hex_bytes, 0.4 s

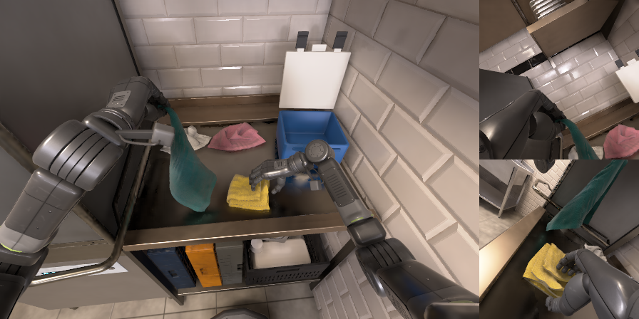R 85 585 426, -23 97 1, -97 -24 7, 57, tips 15 11 124, 21 83 126, 4 83 125, -12 84 122, -27 86 109. L -168 249 401, 15 69 70, 9 70 -71, 0, tips 13 -41 124, 22 -51 126, 2 -47 124, -12 -47 122, -27 -49 109. Base. Head -6 46. Camera 1476, 0 72 70, 100 0 0

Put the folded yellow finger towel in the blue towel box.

8047EC85F800800800674800800800800800800800800800800800800800800800800800800800800800FFF800800800800800800800800800800800800800800800800800800800800
